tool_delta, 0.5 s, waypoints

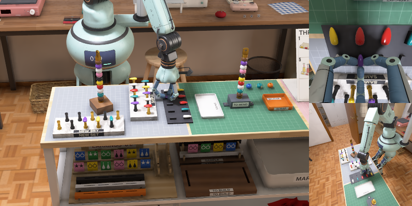R 62 951 1526, 0 100 0, -42 0 -91, 15, tips 0 -16 133, 14 8 132, -13 8 133. Base. Camera 965, 1 54 84, 100 -1 0

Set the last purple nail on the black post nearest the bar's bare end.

R500500494500500499485t500503498i494497497m506496497 B499500500
